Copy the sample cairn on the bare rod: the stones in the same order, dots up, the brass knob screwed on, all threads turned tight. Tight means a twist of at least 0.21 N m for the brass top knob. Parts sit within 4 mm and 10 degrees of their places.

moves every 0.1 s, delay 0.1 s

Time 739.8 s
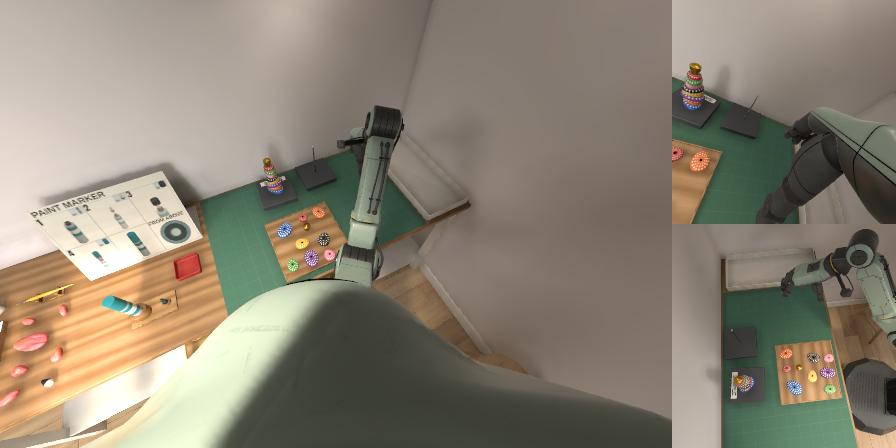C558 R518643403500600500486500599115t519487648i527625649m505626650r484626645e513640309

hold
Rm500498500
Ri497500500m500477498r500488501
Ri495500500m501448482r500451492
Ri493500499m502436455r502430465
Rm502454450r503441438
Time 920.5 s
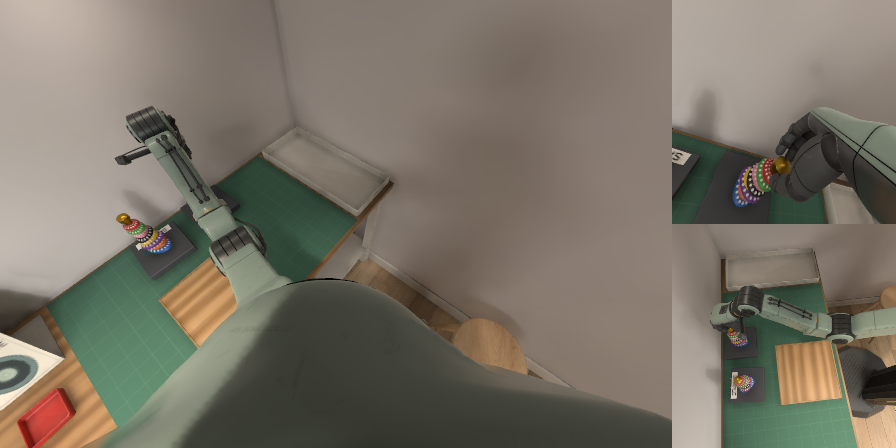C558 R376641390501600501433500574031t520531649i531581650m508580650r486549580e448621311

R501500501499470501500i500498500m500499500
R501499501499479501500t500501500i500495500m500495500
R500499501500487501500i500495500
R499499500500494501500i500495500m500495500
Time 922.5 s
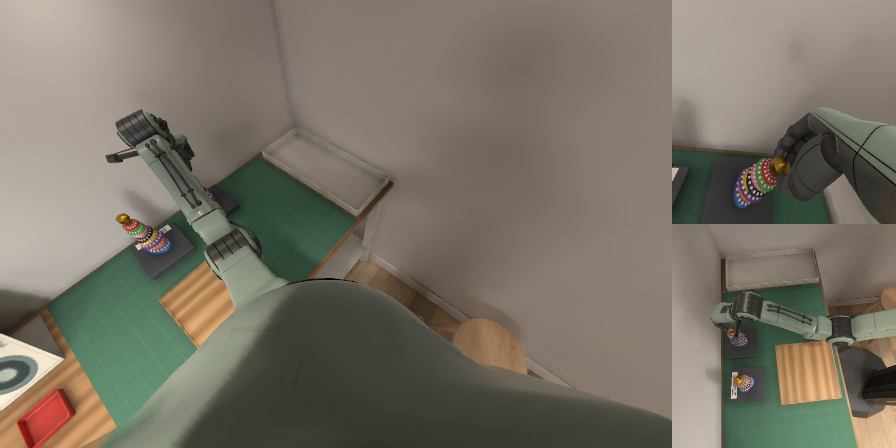C558 R376641390500600500463500593017t511535648i531572650m508570649r486551569e443622306

R498499498500525500500t520528491r500501499
R496499498500520500500t520528491i497484494m499494497
hold
R494499498t521527491i497483494m500498499
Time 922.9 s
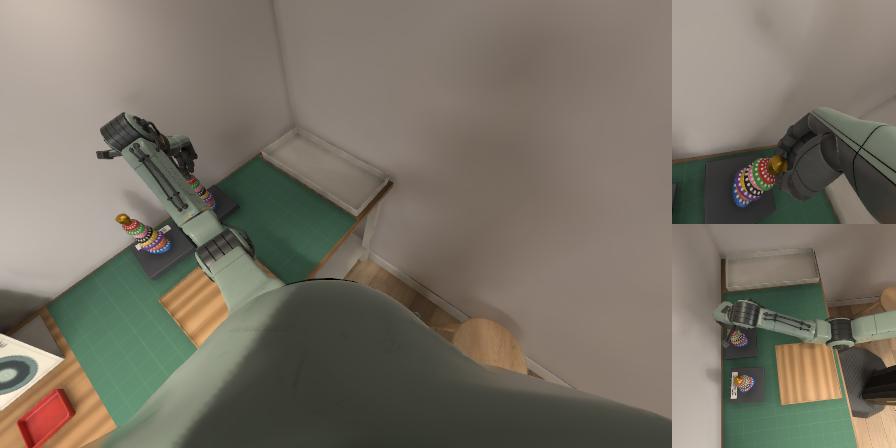C558 R377641390500600500487500599013t512537648i532573650m507564646r486551568e440620305

Ri496482493m500499499
R494499499500502500500
R494500499500511500500
R494500499500520500500
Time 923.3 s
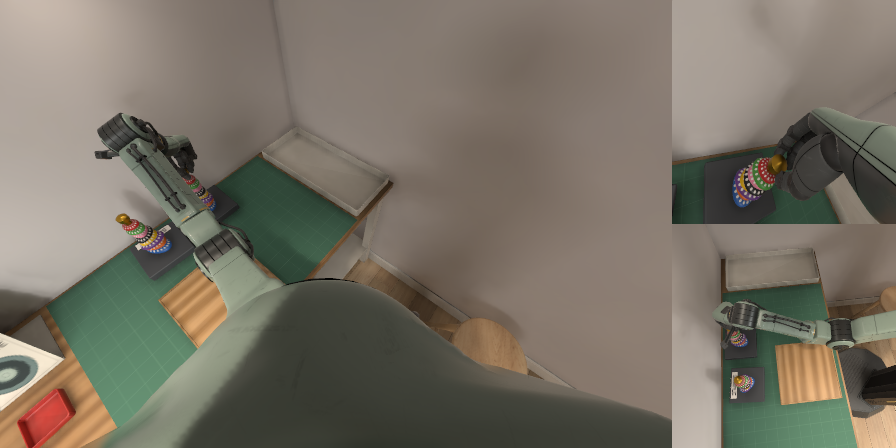C558 R377641390500600500495500600013t512537647i531573650m507564646r486551568e438619304

R494500498500516500500
Rt520524491m500497499
hold
hold
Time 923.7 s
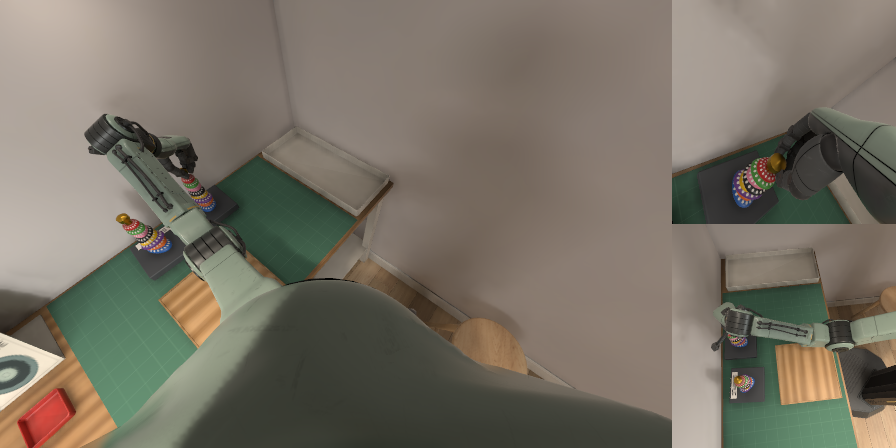C558 R377640390500600501509499600009t513540647i531574650m507561645r486551568e436616304

R499501500500500500500
hold
Rt519522492i496480492
hold
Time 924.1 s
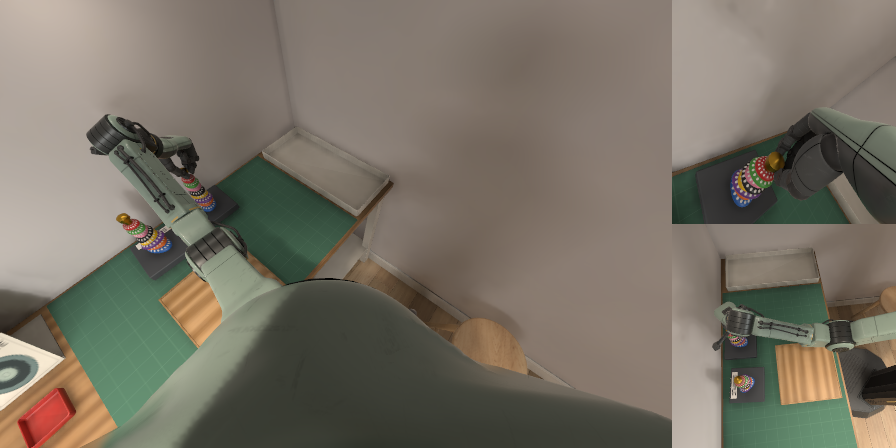C558 R378641390500600501509499600008t517540647i530574650m507561645r486551568e436617304

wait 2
Rt509512497i499489497
Rt501501500i500499500
Rt500499500i500501500m500501500
hold
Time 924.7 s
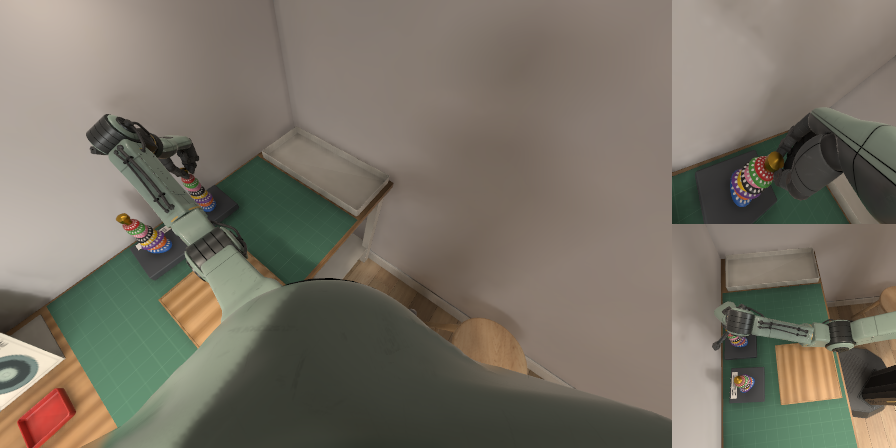C558 R378641390500600501509499600011t515538647i529574650m507561645r486551568e436617304

Rt505502500i500502500m500502500
Rt506502500i500502500m500502500
Rt508499500i500505500m500506501
Rt510495500i501508500m500515503r500498505
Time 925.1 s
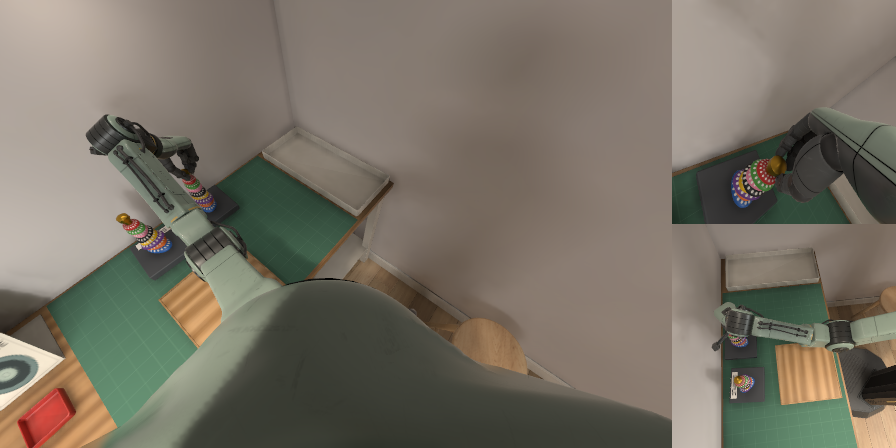C558 R378641390500600501509499600018t512534647i529577650m507564645r486551568e436617304

Rt512493501m501521504r500497508
Rt510495500i501504500m501515503r500497508
Rt507497500i501501500m501507502r500499507
Rt503499500
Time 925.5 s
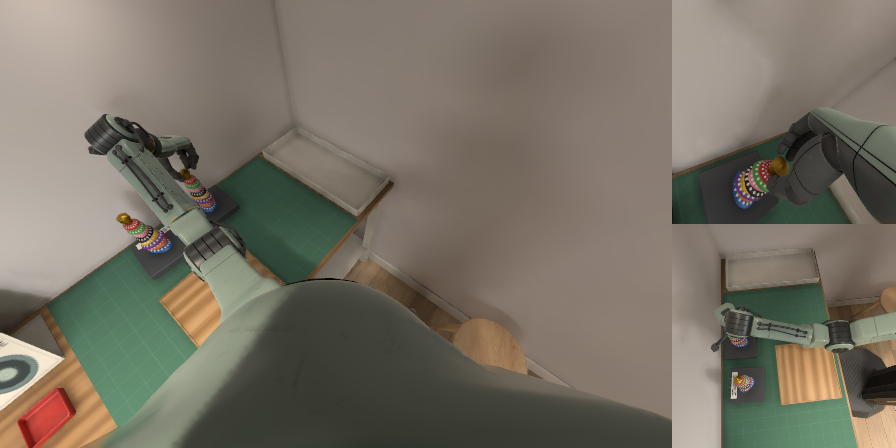C558 R377641390500600501509499600038t524526648i530584650m508583649r487548577e436617304

Rt497501501
Rt495503501r500500501
Rt495503500
hold
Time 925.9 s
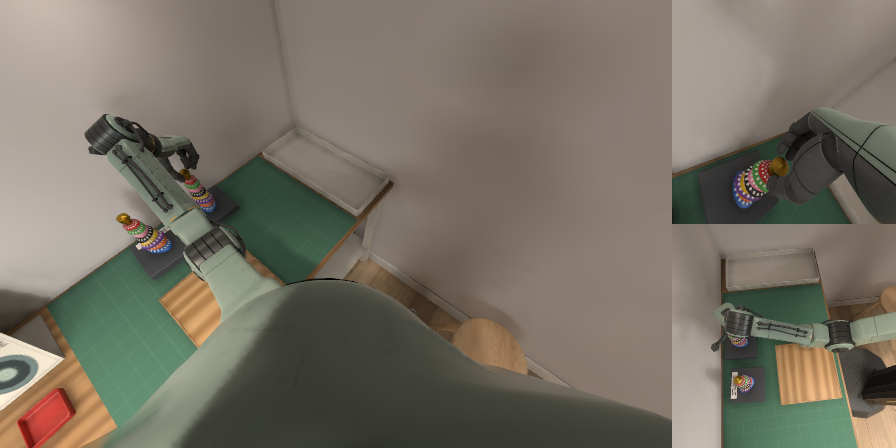C558 R377641390500600501509499600037t520527649i530584650m508584650r487548579e436617304

hold
Rt499502500
hold
R501499501t499502500
Rt499502500
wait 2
R498493500t499503499
R497485499500499501500
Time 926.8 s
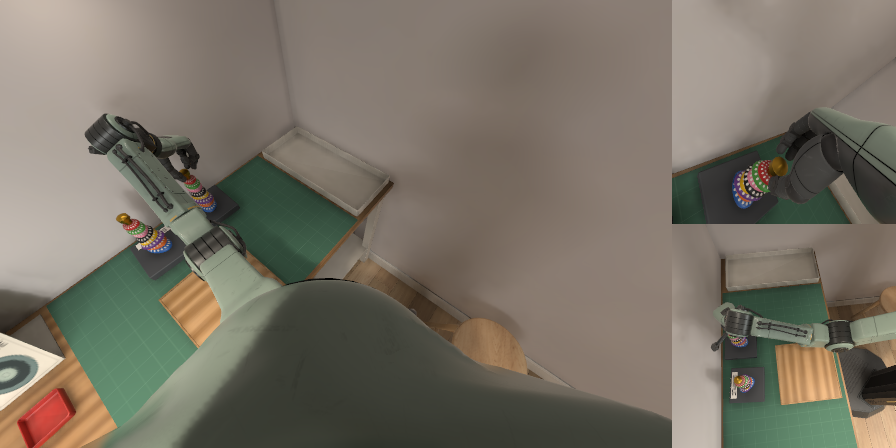C558 R377640390500600500509500600037t519527649i530584650m508584650r487548579e436616304

R499473497500497503500t500504499
R503466496500495505500t501502500
R506468495500491508500t501499500
R508475493499488510500
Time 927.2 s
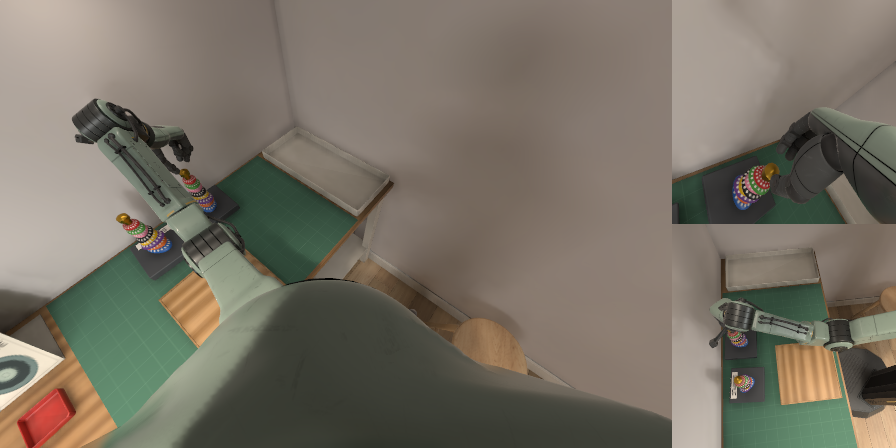C558 R377628389494600501503499600034t519531648i530584650m508584650r487548579e438616306

R508482492499488511500
R508487493499490510500
R506492495498492507500
R503496497498494505500
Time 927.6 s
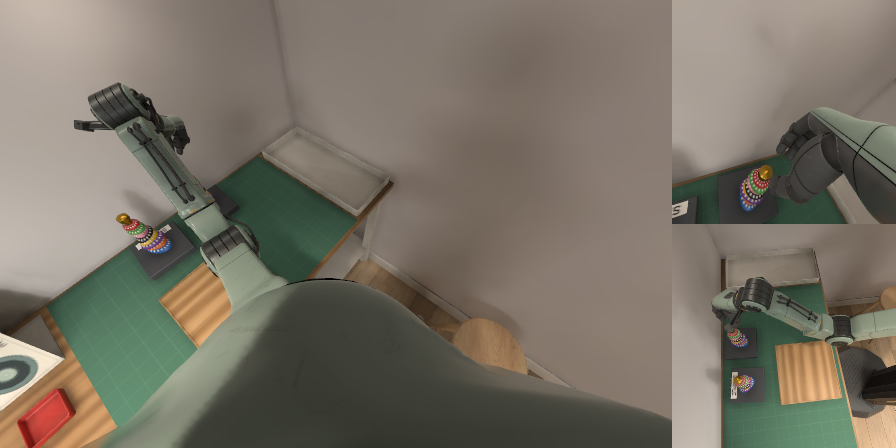C558 R380620385479598498486499599036t519529648i530584650m508584650r487548579e444621308

R501498499
hold
hold
hold
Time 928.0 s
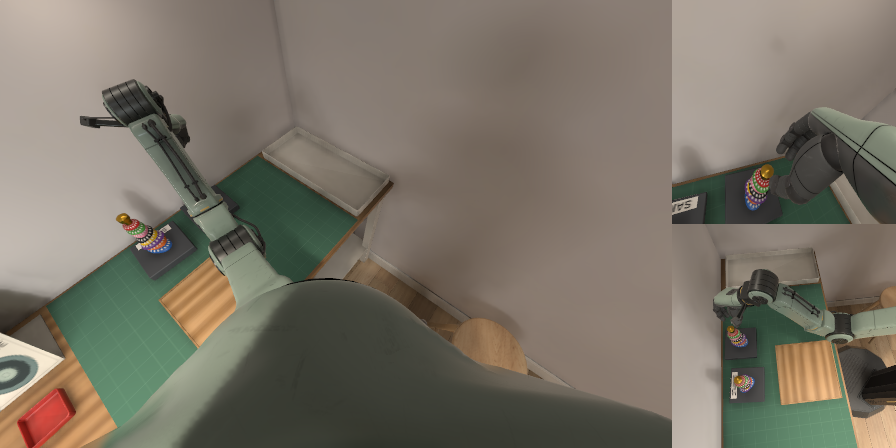C558 R380619385476597496482500598036t519529648i530584650m508584650r487548579e445621308

hold
hold
hold
hold
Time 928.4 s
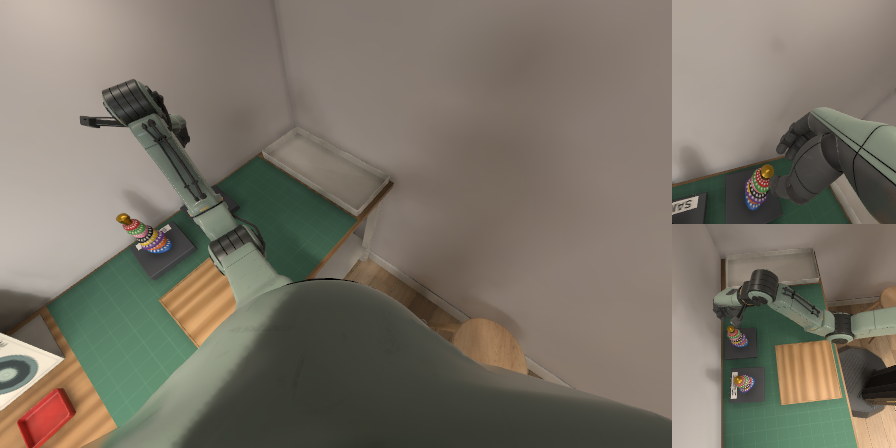C558 R380619385476597496483500598036t519529648i530584650m508584650r487548579e445621308

hold
hold
hold
hold
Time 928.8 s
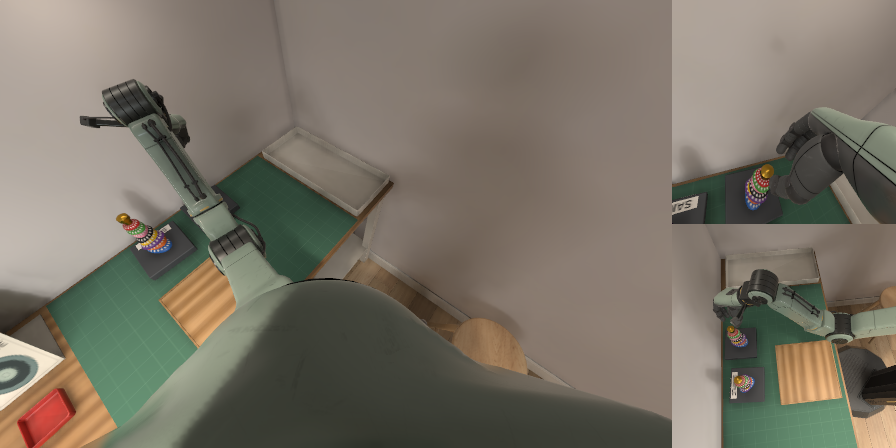C558 R380619385476597496483500598036t519529648i530584650m508584650r487548579e445621308

done
